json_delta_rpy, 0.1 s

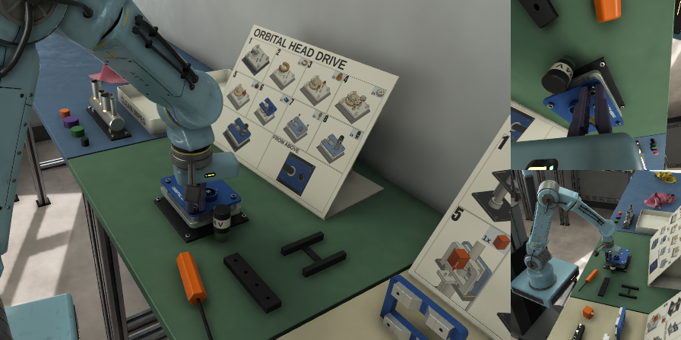R 405 177 67, 1 0 -100, -100 6 -1, 8. Base. Camera 221 -458 542, 37 77 -52, 92 -40 5

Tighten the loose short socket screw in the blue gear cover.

{"arm": {"position": {"x": 0.1, "y": 0.8, "z": 0.0}, "rotation": {"roll": 0.0, "pitch": 0.0, "yaw": -11.1}, "grip": 0.00}}
